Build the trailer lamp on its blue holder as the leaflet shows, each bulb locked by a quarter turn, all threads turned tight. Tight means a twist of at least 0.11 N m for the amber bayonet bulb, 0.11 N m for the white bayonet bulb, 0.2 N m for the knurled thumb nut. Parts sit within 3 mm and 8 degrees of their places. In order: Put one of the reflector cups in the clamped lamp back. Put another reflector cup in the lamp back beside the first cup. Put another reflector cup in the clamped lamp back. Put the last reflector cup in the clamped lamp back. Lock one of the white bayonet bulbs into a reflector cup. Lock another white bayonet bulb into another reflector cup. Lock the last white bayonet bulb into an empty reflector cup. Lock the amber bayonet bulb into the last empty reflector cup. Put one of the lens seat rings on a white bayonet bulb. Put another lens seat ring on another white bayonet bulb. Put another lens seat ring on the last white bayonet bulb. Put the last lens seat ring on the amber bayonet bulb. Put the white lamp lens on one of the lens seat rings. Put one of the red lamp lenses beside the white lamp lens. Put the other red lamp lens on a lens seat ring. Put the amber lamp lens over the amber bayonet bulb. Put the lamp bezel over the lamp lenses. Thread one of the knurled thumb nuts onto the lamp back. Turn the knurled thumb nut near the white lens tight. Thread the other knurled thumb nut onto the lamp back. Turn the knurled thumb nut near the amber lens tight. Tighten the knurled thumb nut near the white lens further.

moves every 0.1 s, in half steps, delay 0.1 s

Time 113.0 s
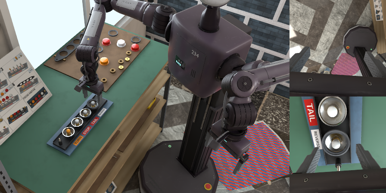C547 R446794514500600500412500548072e460694578 L566712383500600500439500579110e632639421

R497484608500500500504
R496496625
R496500628
R496502628
R496502625
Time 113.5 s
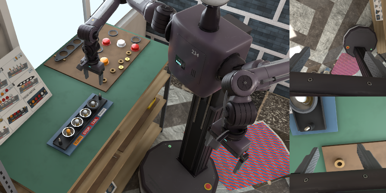C547 R444790545500600500412500548076e479697602 L566712383500600500439500579110e632639421

R498502625
R497502626500500500500e571492537
R496502628e557476527
R494500626e549476520
R496500625e543488512
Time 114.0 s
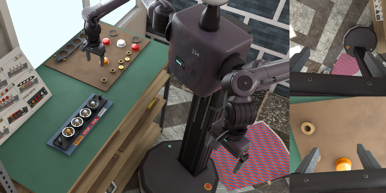C547 R443791581500600500412501548076e500697615 L566712383500600500439500579110e632639421

R496500625e533492511
R496500625e523492507
R497502623e510496501
R498512613
R497524596
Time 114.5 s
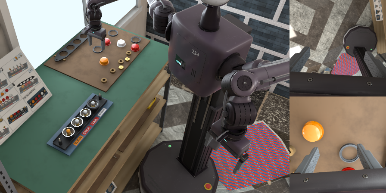C547 R441792612501600499412501548076e509694617 L566712383500600500439500579110e632639421

R499540561
R500550527
R502544507
R503530500
hold
